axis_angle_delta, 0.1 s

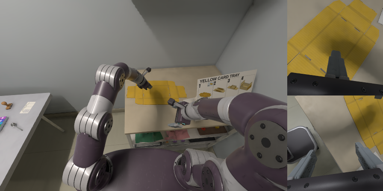R 305 -160 193, 35 26 -90, 92 -29 28, 94. L 600 -55 100, 30 -51 -81, -86 -51 0, 0. Base. Camera 18 -1 733, 62 0 -78, -1 -100 0

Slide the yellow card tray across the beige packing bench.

right position: 0.0 0.0 0.0; rotation: 0.45 -0.79 0.42 0.1
left position: 2.4 -3.4 -2.9; rotation: -0.83 -0.37 -0.42 1.4
base: 0.0 0.0 0.0
